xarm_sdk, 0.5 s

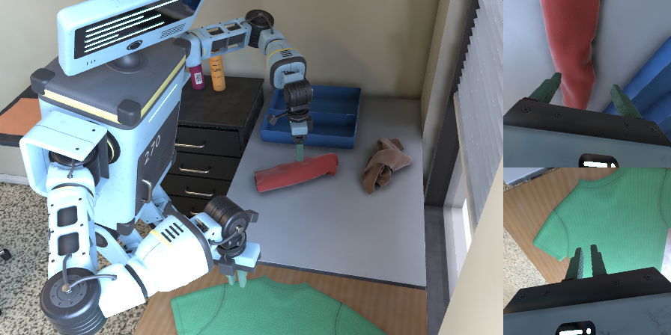R 398 -295 161, 1 0 -100, 100 -4 1, 15. L 418 282 92, -1 0 -100, -30 95 1, 92. Base. Camera 670 -860 1038, -26 71 -66, 96 27 -8
right.set_servo_cartesian([398.1, -295.3, 161.1, 179.7, -0.1, 87.8])
right.set_gripper_position(116)
left.set_servo_cartesian([417.7, 282.3, 91.9, 179.6, -0.8, -162.5])
left.set_gripper_position(707)
base.move(0.0, 0.0, 0.0)

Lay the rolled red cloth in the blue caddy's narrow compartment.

left.set_servo_cartesian([415.8, 240.8, 63.7, 179.7, -0.5, -147.9])
left.set_gripper_position(836)
base.move(-0.1, 0.0, 0.0)
